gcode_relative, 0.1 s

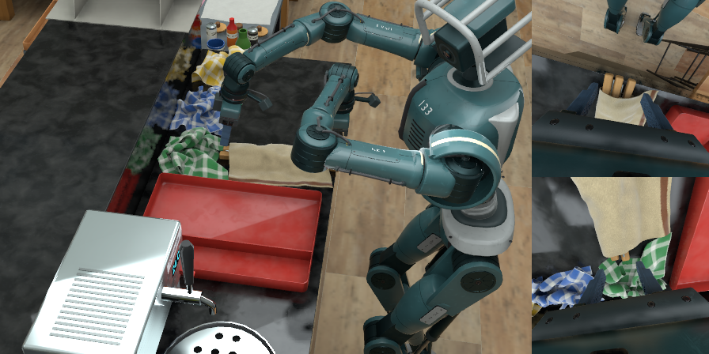R 600 -40 75, 18 1 -98, -5 100 0, 54. L 315 -50 66, 0 1 -100, -5 100 1, 76. Base. Camera 285 1518 1359, 10 -74 -67, -99 -14 1

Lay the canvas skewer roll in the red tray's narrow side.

T1 G91 G1 X0.3 Y-0.2 Z-2.0
T2 G91 G1 X-0.1 Y-0.1 Z-2.0
